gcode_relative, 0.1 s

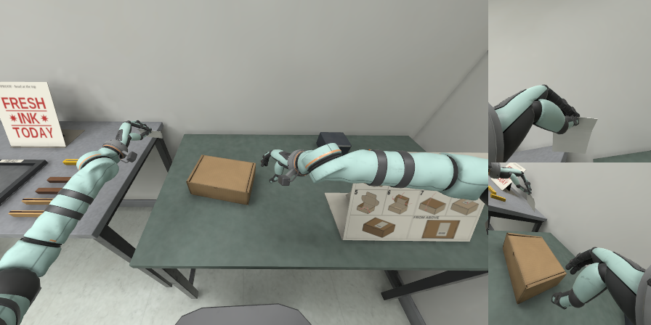R 491 -94 197, 13 30 -94, 94 27 22, 47, tips 12 9 104, 18 69 106, 4 69 106. L 670 317 237, 74 -47 -47, -64 -28 -72, 0, tips 12 -35 103, 18 -39 105, 4 -45 105. Base. Head -2 39. Camera 130 -3 598, 71 -3 -71, -4 -100 0

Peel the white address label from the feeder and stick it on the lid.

T1 G91 G1 X9.4 Y3.3 Z-7.2 A-2.2 B1.1 C2.5 S47.5
T2 G91 G1 X-4.0 Y-21.9 Z2.6 A-1.2 B1.3 C-1.7 S0.4
T2 M100 (thumb) 0.1 -3.0 -3.0
T2 M100 (index) 0.1 2.0 -2.0
T2 M100 (middle) 0.0 1.5 -0.6
